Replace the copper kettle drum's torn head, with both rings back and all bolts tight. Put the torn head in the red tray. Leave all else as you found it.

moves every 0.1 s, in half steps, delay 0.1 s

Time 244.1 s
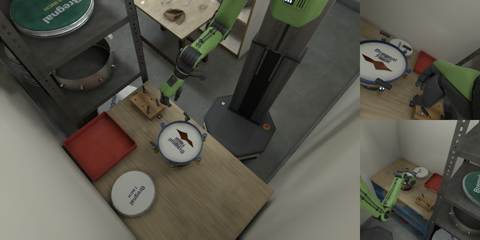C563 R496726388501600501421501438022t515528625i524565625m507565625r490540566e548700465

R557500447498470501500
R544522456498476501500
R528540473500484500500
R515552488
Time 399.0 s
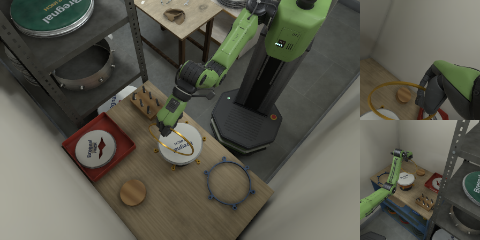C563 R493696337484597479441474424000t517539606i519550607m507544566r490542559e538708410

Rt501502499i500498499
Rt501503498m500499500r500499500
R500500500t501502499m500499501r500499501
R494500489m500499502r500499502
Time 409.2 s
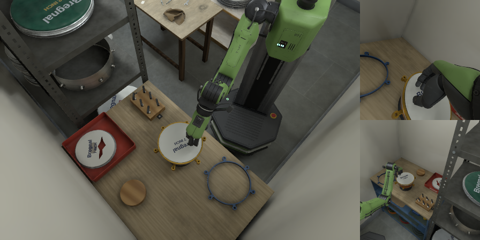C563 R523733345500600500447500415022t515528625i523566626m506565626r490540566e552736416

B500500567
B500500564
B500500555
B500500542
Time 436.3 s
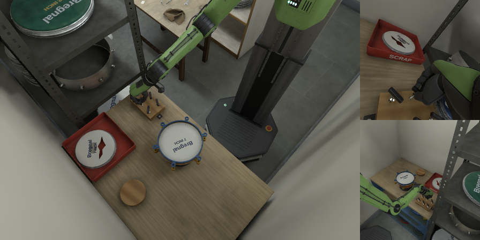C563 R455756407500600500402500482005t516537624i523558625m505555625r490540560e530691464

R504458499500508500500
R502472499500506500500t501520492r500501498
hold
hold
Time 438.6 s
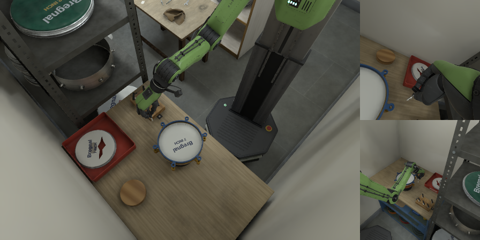C563 R472722369501600500414501450005t515537624i523558625m505555625r490542557e534690441

R538504401499470498500
R543502401499470498500
R548498404498470501500
R551496407498470501500
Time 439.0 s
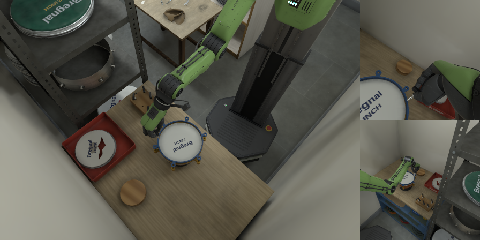C563 R479722350502600501425502433005t515537624i523558625m505555625r490542557e537685424

R554492410499470503500
R556490414497470503500
R547498432497470510500
R534504453498472513500
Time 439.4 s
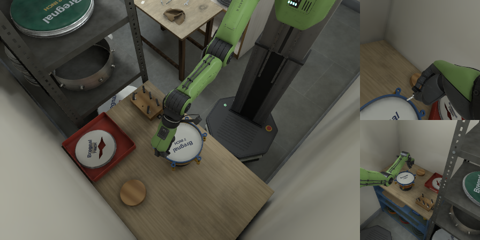C563 R491721328501600500445501417005t515537624i523558625m505555625r490542557e541678411

R520504478499482509500t500520492m500489494r500501499
R508502493
hold
hold
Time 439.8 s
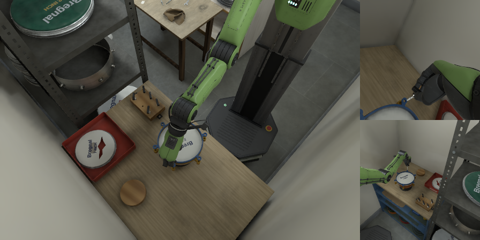C563 R495722322495600500457497410005t515537624i523558625m506555625r490543556e543676408

R504506499
R506514498
R504520501
R501520502
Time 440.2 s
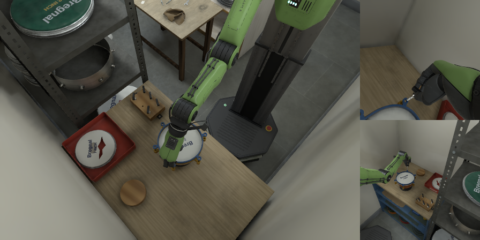C563 R496723322495600499457497410005t515537624i523558625m506555625r490543556e544676408

hold
hold
R500500500
hold
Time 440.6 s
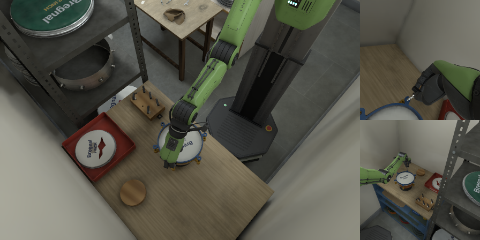C563 R496726322495600499456497410005t515537624i523558625m506555625r490543556e544676408

R500502500
R500512500
R500524500
R500532500
R499530498
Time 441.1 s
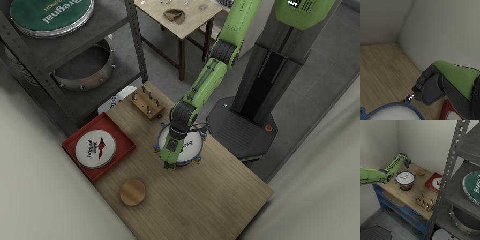C563 R496728322495600499456497410005t515537624i523558625m506555625r490543556e544676408

R499524498
R500518500
hold
hold
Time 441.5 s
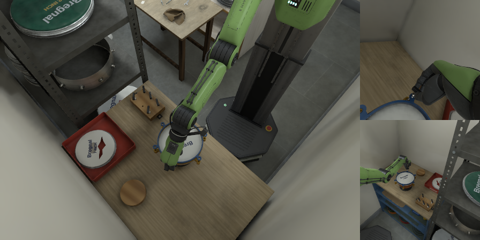C563 R496734322495600500456497410005t515537624i523558625m506555625r490543556e543675407

R498502501
hold
Rt500515495i499493498m500492496
Rt500505498i500498499m500497498
Rt500499500i500501500m500501500
Rt500498500i500502500m499502500
Rt500497500i500503500m500503500
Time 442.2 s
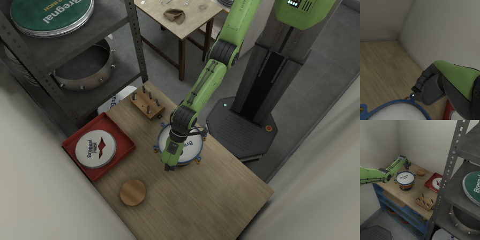C563 R496734322495600499456497410007t516535624i524558625m506556625r490543556e543675407

Rt500496500i500504500m500504500
Rt500495500i500505500m500507500r500498504
Rr500497506
Rm500504500r500498508
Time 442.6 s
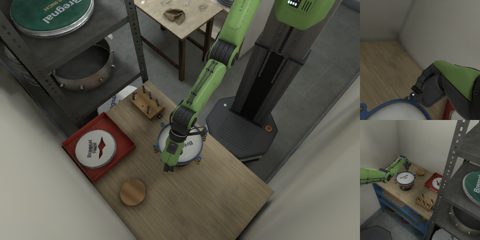C563 R496734322495600499456497410014t515532624i523562625m506560625r490543556e543676407

Rt500499500
R500494500r500500504
R498464501501506496500
R493436509500514489500
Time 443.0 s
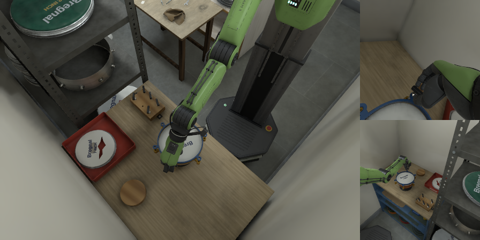C563 R496734322495600499456497410021t515529624i523565625m506565625r490540565e543676407

R474450539500522489500
R458486571502528493500
R452508590502530495500
R454510596501530497500
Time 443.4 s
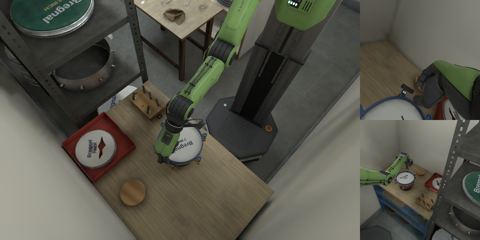C563 R491725329501600500443501418021t515529624i524565625m506565625r490540566e542679413

R459508598501528497500
R466504598502528499500
R471498600503528501500
R474494603501528502500
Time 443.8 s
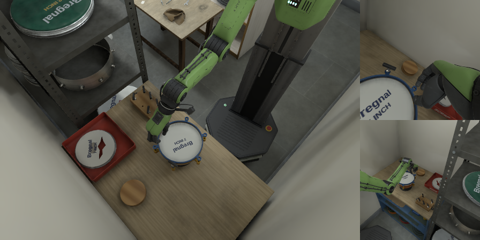C563 R483727350503600500427502432021t515529624i523565625m506565625r490540566e539688428

R479496606501528502500
R483504604501528502500
R483520598503526501500
R479536593502526499500
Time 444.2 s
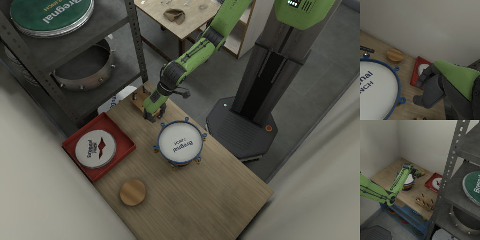C563 R478726372501600499414501448021t515529624i523565625m506565625r490540566e538693446

R474550586502526499500
R473558582502526499500
R471560583502524499500
R472556587500524500500
